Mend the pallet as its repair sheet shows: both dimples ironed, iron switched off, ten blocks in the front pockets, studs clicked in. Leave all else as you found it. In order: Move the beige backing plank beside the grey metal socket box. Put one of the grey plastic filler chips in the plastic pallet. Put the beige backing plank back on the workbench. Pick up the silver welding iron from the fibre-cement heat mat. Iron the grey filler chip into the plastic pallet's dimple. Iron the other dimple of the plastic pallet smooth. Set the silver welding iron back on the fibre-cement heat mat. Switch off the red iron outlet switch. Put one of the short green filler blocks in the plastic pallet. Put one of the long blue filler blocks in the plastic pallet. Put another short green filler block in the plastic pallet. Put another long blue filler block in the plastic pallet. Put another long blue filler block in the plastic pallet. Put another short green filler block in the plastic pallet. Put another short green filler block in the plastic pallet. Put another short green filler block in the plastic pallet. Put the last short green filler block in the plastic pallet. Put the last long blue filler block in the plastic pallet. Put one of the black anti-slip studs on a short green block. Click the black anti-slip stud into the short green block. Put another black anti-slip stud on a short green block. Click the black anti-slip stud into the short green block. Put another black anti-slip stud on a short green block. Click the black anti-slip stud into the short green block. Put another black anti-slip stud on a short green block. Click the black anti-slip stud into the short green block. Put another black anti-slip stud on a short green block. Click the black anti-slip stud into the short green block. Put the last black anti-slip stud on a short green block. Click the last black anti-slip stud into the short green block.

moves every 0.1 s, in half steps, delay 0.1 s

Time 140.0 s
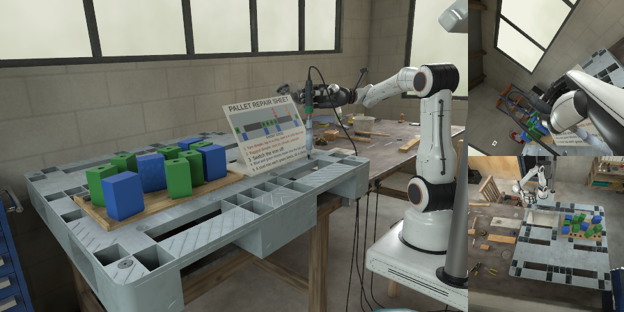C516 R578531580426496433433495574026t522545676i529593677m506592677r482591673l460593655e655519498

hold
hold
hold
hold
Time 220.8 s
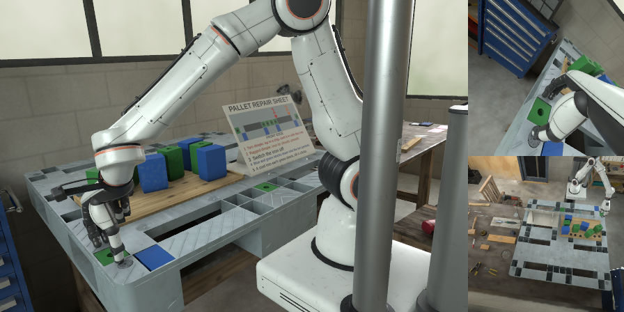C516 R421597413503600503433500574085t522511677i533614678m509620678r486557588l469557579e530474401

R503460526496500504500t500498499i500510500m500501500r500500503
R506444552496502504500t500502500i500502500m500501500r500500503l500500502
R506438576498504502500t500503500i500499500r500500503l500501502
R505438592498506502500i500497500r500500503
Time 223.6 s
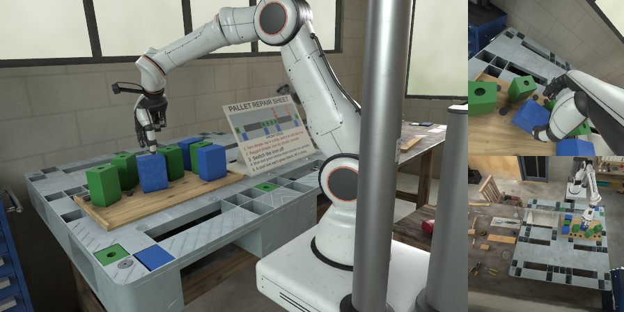C516 R424560510500600500454500589087t521512677i533620678m509620678r486557594l469556584e529477427

hold
R504498498
hold
hold
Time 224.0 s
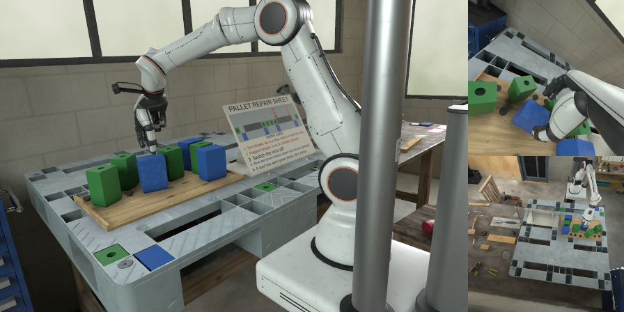C516 R424560510500600500454500589087t521512677i533620678m509620678r486557594l469556584e529477427

R502498500
hold
R502508498500502500500
R502520496500506502500
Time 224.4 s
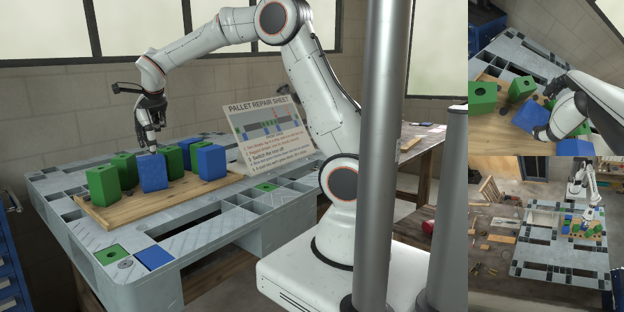C516 R424560510501600500455500589087t521512677i533620678m509620678r486557594l469556584e528477427

R502534496
R502542496500504500500t500502500i500498500m500498500
R502538498t500507500i500493500m500493500
R502526498t500512500i500488500m500488500
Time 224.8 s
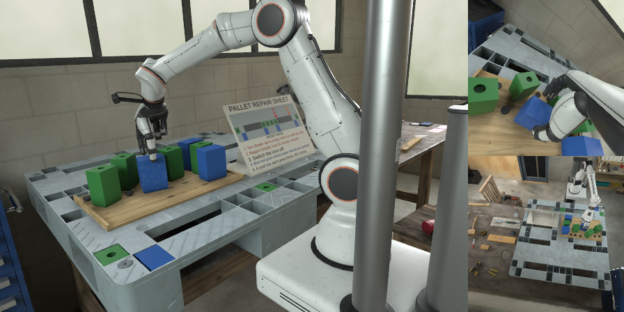C516 R424568509500600500457500590085t521513677i533619678m509619678r486557594l469556584e527477427

R502510498t500512500i500488500m500488500
Rt500510500i500488500m500488500
Rt500509500i500495500m500495500
Rt500497500i500495500m500499500
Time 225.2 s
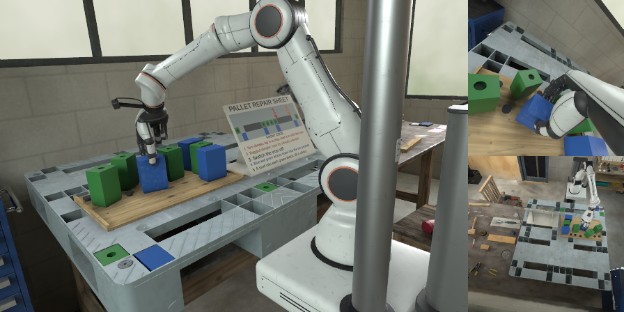C516 R424570509500600500457500590058t521526677i533604678m509604678r486557594l469556584e526478427

Rt500507498i500496499m500496498r500500499l501500499
R504484500t501520496i499490498m499489497r500500496l501500496
R506466498t503534492i499486497m499485495
R518446491500506502500m499485496r500500496l501501496
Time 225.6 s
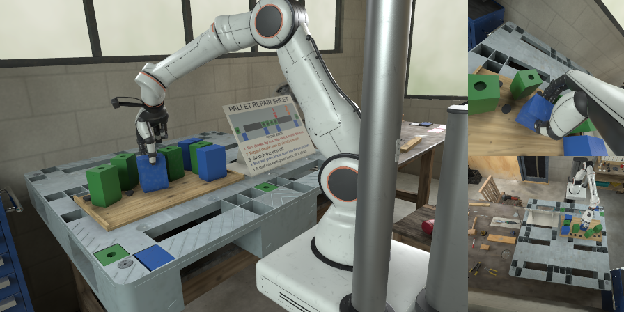C516 R424567509500600500457500590055t521527676i533603678m509603677r486557590l470556581e527477427

R535440483500514500500t503533492i498483496m500483495r500500496l501501496
R559456472500524500500r500500496
R579482464500532500500t502531493i498484497r500501496l500501497
R589500459500536498500m499484496r500501496l500501497
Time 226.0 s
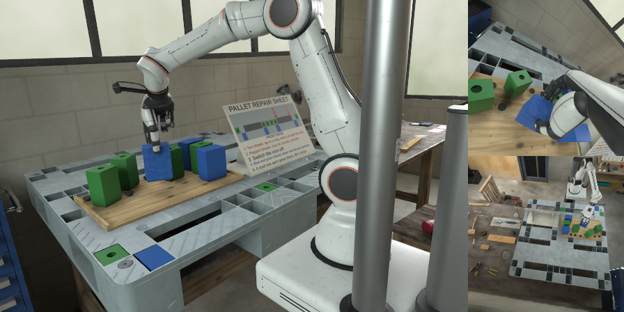C516 R433559504499600500470500595054t522527676i533602678m509603677r486557586l470557577e533474422

R591502457498536498500t502530494i499485497m499485496r500501496l500501497
R589502457498536498500t502528494i499486497m499486496r499501496l500501497
R591504457498536496500t502527494i499487497m500487496
R589504457498536496500t502526495r499502498l500501498
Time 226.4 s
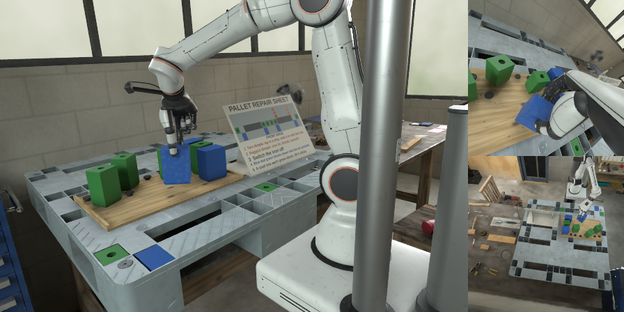C516 R454560494498600501500499600054t522527676i534602678m509602678r486558581l469559573e548469413

R589502457498536496500t502525495i499488497m500488496
R591502457498536496500i499488498r500502499
R591504457498536496500t502524496m499488497r500502499
R589504457498536496500
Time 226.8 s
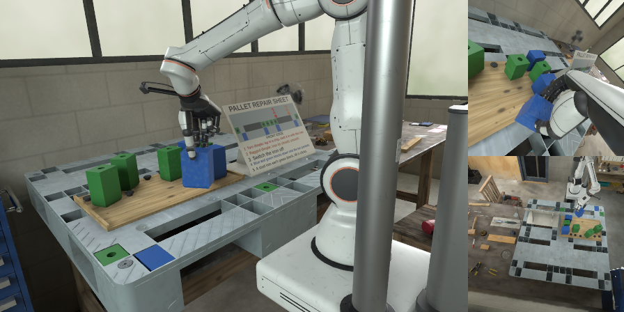C516 R470561486498600501523499597054t522527676i534602678m509602678r486560580l469559572e556468408

R589502457498538496500
R591502457496538496500i499489498
R591504459496536496500t501523496m500489497
R591504457498536496500
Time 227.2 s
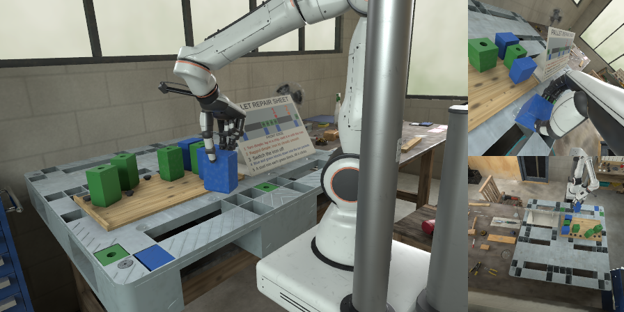C516 R491562476499600501551500586054t522527677i534602678m509603678r486561579l469559572e569469401

R589504457498536496500t501522496
R585510459498536496500t501521496i499490498
R577518464498532496500
R551522476498522496500m499490497
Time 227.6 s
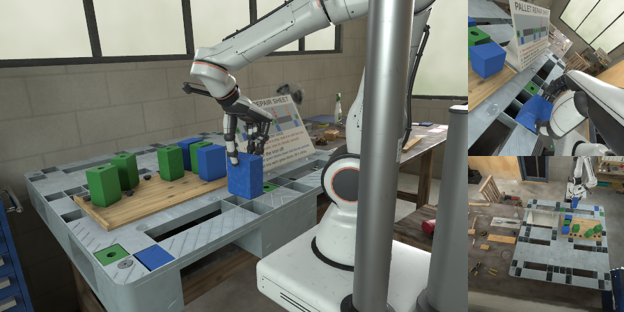C516 R507563468499600501570500572055t522527677i534602678m509603678r486561579l469559572e577470398

R522524491
R504520500
R500510502498500498500
hold
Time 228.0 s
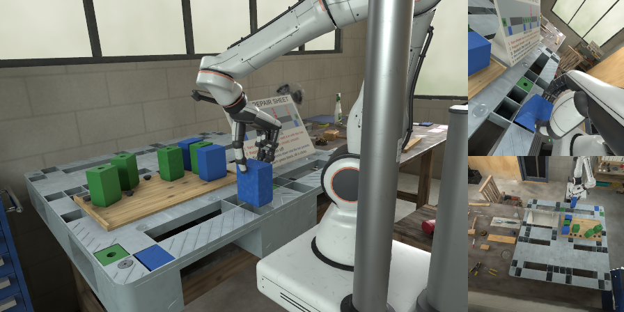C516 R512568466500600500574500567055t522527677i534602678m509603678r486561579l469559572e578470397

R502500500
hold
hold
hold
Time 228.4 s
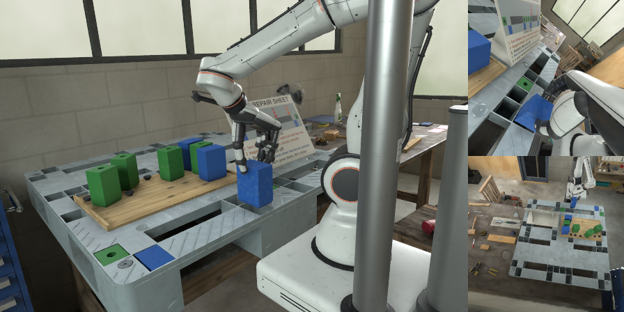C516 R512568466500600500574500567055t522527677i534602678m509603678r486561579l469559572e578470397

hold
hold
R500500502
hold
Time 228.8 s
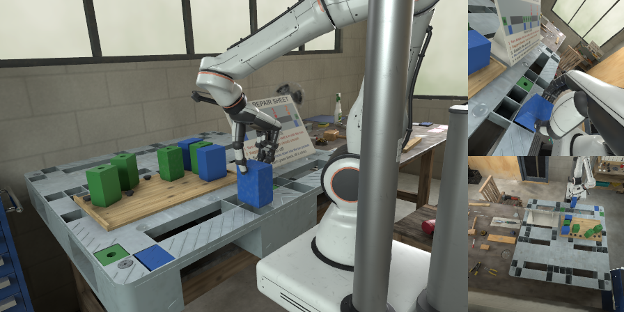C516 R512568466500600500574500567055t522527677i534602678m509603678r486561579l469559572e578470397

R500500502
hold
hold
R502508500
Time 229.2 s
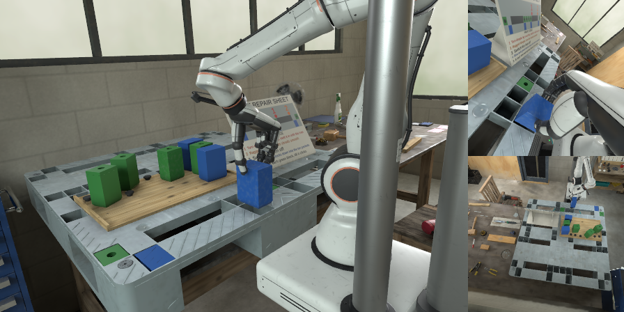C516 R512568466500600500574500567055t522527677i534602678m509603678r486561579l469559572e578470397

R504518498498500498500
R504526500
R502530502500500498500
R500544500
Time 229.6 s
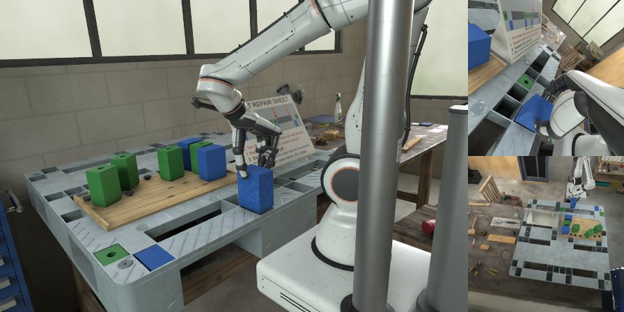C516 R512574466502600499574499567055t522527677i534602678m509603678r486561579l469559572e575469398

R500558500
R502572500
R502578500
R500566500
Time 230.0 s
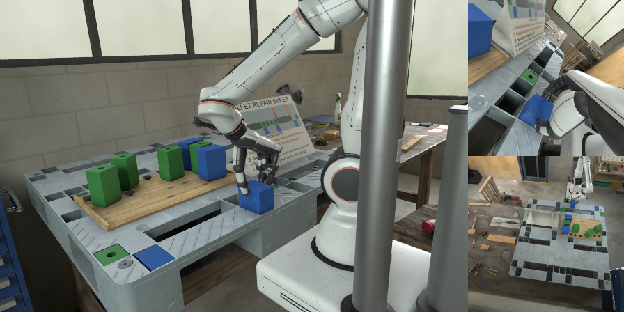C516 R512587466502600499574499567055t522527677i534602678m509603678r486561579l469559572e569469401

R500550500t501517497i499492498m500492497
R502528500t500506499i500497499m500497499
R502510500t500499500i500501500m500501500
R502500500t500499500i500501500m500501500
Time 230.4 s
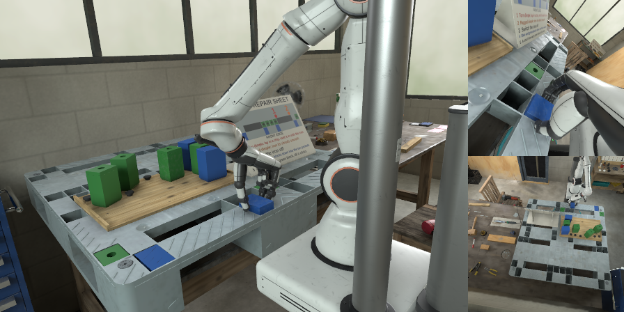C516 R512597466502600499574499567056t521526677i534603678m509603678r486561579l469559572e562468405

Rt500498500i500502500m500502500
Rt501498500i500503500m500502500
Rt501494500i500507500m500506500r500499502l500499502
Rt501491500i500511500m500508500
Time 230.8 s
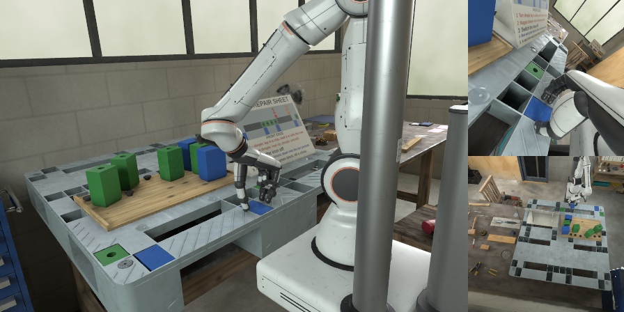C516 R512597466502600499574499567061t521525676i534607678m509607678r486561580l469559572e562468405

Rt501490500i500510500r500497508l501497507
Rt501491500i500504500r500498506l501498505
R498492504t500499500i500499500r500496506l502497505
R494472514500500502500t500503500r500498505l501499506
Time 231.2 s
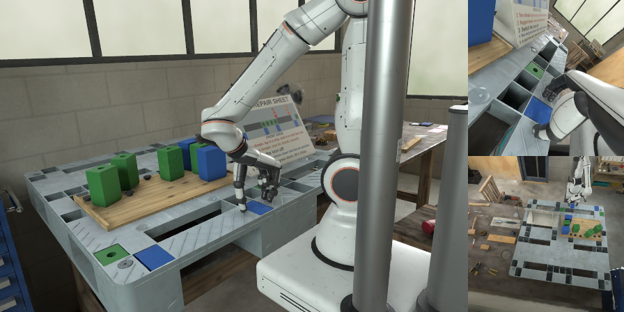C516 R512597466502600499574499567078t522515676i534616678m509613678r486558587l469556578e562468405

R487450528t500498500i500504500m500506500
R477436545502502502500t500491500i500511500m500512500r500500503l500501504
R470432557t500485500i500515500m500516500r500501502
R466434563500502500500t500487500i500513500m500513500r500501502
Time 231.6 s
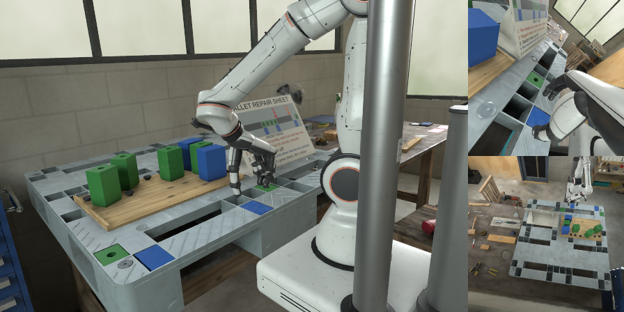C516 R508585473500600500575500567090t521511676i534622678m509622678r486556592l470555584e564468404

R462432567500504500500
R464434565
R464436565502502500500
R464440567502502500500
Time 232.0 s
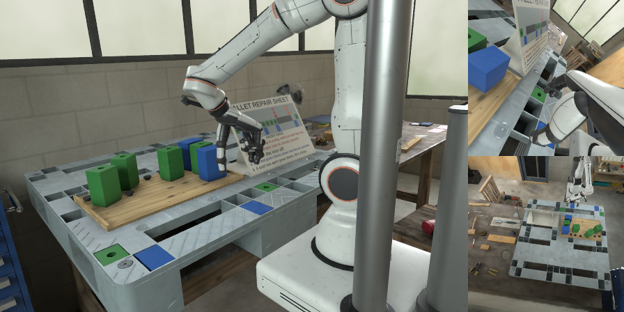C516 R500571487500600499576501565110t521501676i534632678m509632678r486557593l470556585e558468407

R458444573502504500500
R456456577
R454472581502502500500
R453486585502502502500
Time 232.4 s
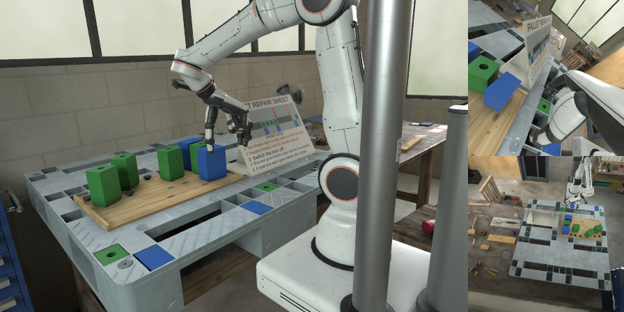C516 R491560503501600499578500563111t521501676i534632678m509632678r486557593l470556585e548469415

R453498585502504502500
R453502585
R456502577502502502500
R470502557502502502500
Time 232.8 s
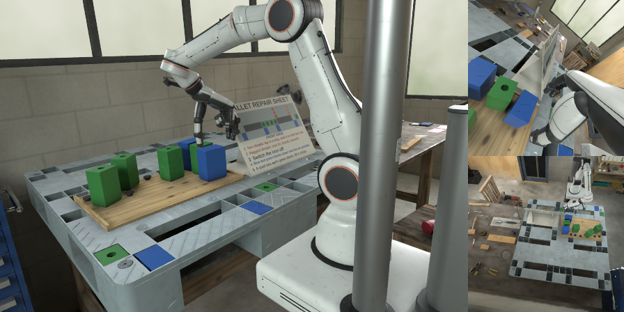C516 R479559524501600499579500561111t521501676i534632678m509632678r486557593l470556585e531477432

R481502535
R491500518
R496500508
R500498504
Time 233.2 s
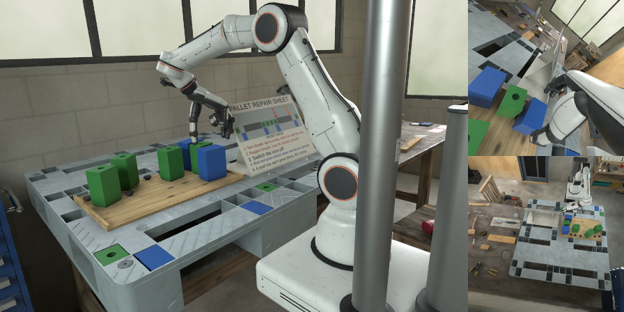C516 R476560529500600499580500561111t521501676i534632678m509632678r486557593l470556585e528480436

hold
hold
hold
hold
